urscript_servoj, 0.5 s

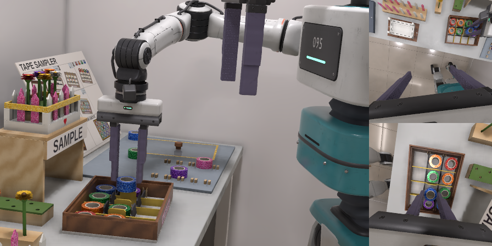R joints 97 25 -106 88 97 -77 -15, 496 -107 80, 0 0 -100, 97 -23 0, 42. L joints 137 46 -103 112 -52 98 -114, 345 187 337, 0 0 -100, 0 -100 0, 128. Torso joints 399. Camera 557 1064 458, -15 -97 -21, -99 14 6
servoj([1.6914, 0.4310, -1.8515, 1.5300, 1.6900, -1.3506, -0.2651]) # right
rq_move(172) # right
servoj([2.3982, 0.8002, -1.7936, 1.9609, -0.9023, 1.7135, -1.9952]) # left
rq_move(0) # left
set_torso([0.399])

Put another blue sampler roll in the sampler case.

servoj([1.6334, 0.4324, -1.8666, 1.5124, 1.6507, -1.3036, -0.2656]) # right
rq_move(142) # right
